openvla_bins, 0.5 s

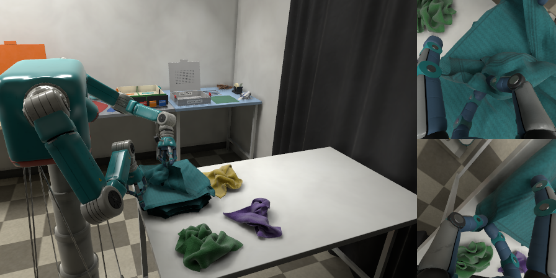R -281 226 1249, 18 87 46, 91 -32 26, 0, tips 0 -7 120, 75 0 122, 0 5 119, -75 0 122. L -187 119 1392, 4 98 -21, -93 -4 -36, 0, tips 0 8 121, 75 0 122, 0 -6 119, -75 0 122. Base. Camera 1615, 3 -92 -39

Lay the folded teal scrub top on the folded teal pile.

161 121 137 114 107 176 0 128 128 128 128 128 128 128 128 128 128 128 128 129 128 130 124 128 127 0 128 128 128 128 128 128 128 128 128 128 128 128 128 128 128
